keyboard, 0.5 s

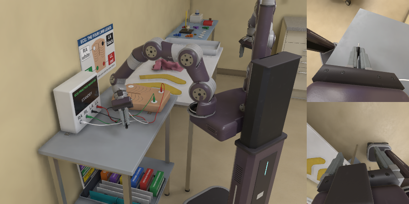R 598 594 1703, 2 99 13, 67 8 -74, 94. L -140 724 1143, 20 75 -63, -97 23 -3, 11. Base. Camera 805, -1 47 88, 100 1 0

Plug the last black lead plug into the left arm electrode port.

L> a48 r51 w59 i5 e36 l17 x6
